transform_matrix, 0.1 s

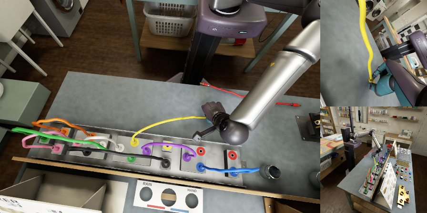R 493 -7 888, -12 24 -96, -91 -42 1, 1, tips 15 35 124, 16 60 125, 6 44 64, -9 41 57, -22 41 52. Base. Camera 750 -195 1506, -41 -5 -91, -13 99 1
matrix: 0.408 -0.906 -0.116 0.493 -0.874 -0.424 0.236 -0.007 -0.263 0.005 -0.965 0.888; gripper: 0.001; thumb: 0.015 0.035 0.124; index: 0.016 0.060 0.125; middle: 0.006 0.044 0.064; ring: -0.009 0.041 0.057; little: -0.022 0.041 0.052
base: 0.000 0.000 0.000

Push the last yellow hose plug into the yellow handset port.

matrix: 0.418 -0.902 -0.108 0.494 -0.872 -0.432 0.229 -0.007 -0.253 -0.001 -0.967 0.894; gripper: 0.000; thumb: 0.020 0.064 0.111; index: 0.022 0.032 0.112; middle: 0.006 0.045 0.063; ring: -0.011 0.042 0.056; little: -0.022 0.042 0.051
